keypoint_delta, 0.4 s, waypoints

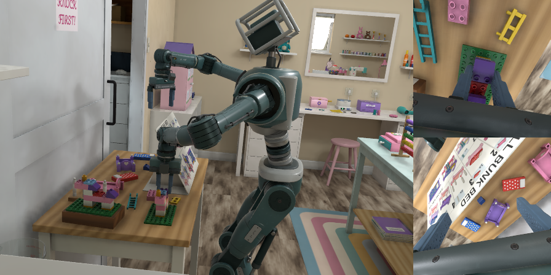R -177 303 1743, 1 100 0, -66 1 -75, 110. L -116 563 1405, 0 100 -2, 100 0 -4, 30. Base. Camera 638, 2 24 97, 100 -8 0

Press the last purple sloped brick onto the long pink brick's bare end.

R500500500500500500500500500 L501509500470500501531500499 B500500500
